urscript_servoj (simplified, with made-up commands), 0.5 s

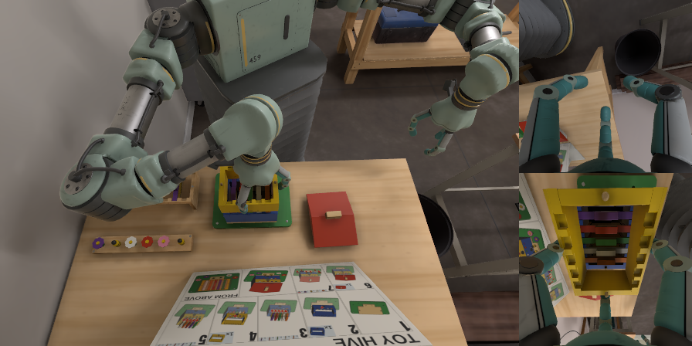R joints 83 47 -70 129 -132 132 94, 381 -202 155, -1 0 -100, -50 87 0, 108, tips 0 -66 147, 59 33 148, -46 26 147. L joints 79 52 -74 104 -137 122 87, 487 288 104, 0 0 -100, 21 98 0, 59, tips 0 38 146, 33 -19 147, -33 -19 147. Torso joints 319. Base. Camera 606 -313 705, -41 21 -89, 51 86 -3
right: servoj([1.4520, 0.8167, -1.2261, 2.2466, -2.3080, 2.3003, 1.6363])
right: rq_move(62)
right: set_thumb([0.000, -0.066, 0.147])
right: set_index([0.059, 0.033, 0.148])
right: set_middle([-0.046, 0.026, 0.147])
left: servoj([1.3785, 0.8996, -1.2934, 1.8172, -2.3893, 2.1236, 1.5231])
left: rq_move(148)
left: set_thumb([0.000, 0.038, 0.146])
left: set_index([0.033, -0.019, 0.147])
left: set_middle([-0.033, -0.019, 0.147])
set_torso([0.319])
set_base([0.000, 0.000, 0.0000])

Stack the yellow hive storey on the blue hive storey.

right: servoj([1.4189, 0.8194, -1.2321, 2.2468, -2.3256, 2.2799, 1.6528])
right: rq_move(90)
right: set_thumb([0.001, -0.048, 0.148])
right: set_index([0.041, 0.014, 0.149])
right: set_middle([-0.040, 0.020, 0.147])
left: rq_move(147)
left: set_index([0.033, -0.019, 0.146])
left: set_middle([-0.033, -0.019, 0.146])
set_base([0.000, 0.000, 0.0002])
